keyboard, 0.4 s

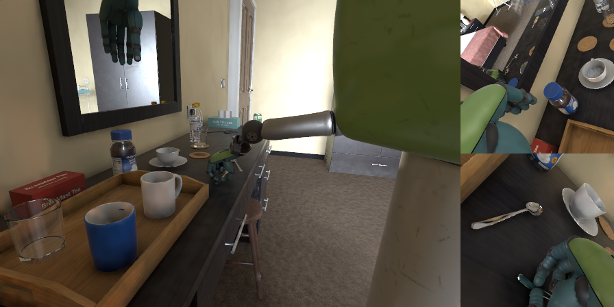R -30 327 764, -1 99 11, -92 -6 38, 0, tips 18 36 106, 20 54 108, 6 44 68, -10 41 61, -21 40 55. L -233 -54 594, 0 100 0, 54 0 -84, 96, tips 15 12 123, 21 -106 124, 4 -106 125, -13 -107 122, -28 -104 102. Camera 324, 1 28 96, 100 -3 0

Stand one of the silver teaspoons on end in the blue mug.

R> d2 r25 w1 k12 q1 j5 thumb -1 1 0 index 0 -1 -1 middle 0 0 -1 little 0 0 -1
